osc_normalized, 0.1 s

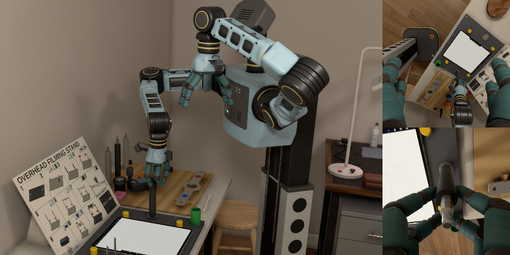R 378 -38 156, 0 0 -100, -66 -75 1, 18, tips 18 -16 130, 19 17 130, -19 4 125, -19 -5 126. L 312 236 512, 0 0 -100, 100 0 0, 112, tips 19 66 131, 19 -66 131, -19 -66 131, -19 66 131. Base. Camera 752 1418 820, -31 -91 -29, -95 31 4

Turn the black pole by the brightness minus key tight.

[0.022, 0.010, -0.001, -0.001, 0.002, -0.332, 0.94, 0.000, 0.000, 0.000, 0.000, 0.000, 0.000, 0.000, 0.000, 0.000, 0.000, 0.000, 0.000, 0.000, 0.000, 0.000, 0.000, 0.000, 0.000, -1.00, 0.000, 0.000, 0.000, 0.000, 0.000, 0.000, 0.000, 0.000, 0.000, 0.000, 0.000, 0.000, 0.000, 0.000, 0.000]
